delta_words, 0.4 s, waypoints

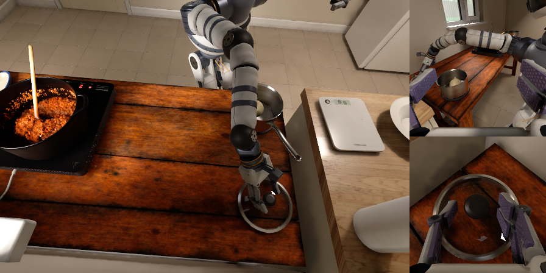R 226 635 156, 45 75 -49, -74 0 -68, 65. L 422 375 789, -87 7 -49, -48 7 87, 120. Camera 696, 4 87 50, 100 -5 0

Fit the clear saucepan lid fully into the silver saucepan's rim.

R right 0 close 55 L right 0
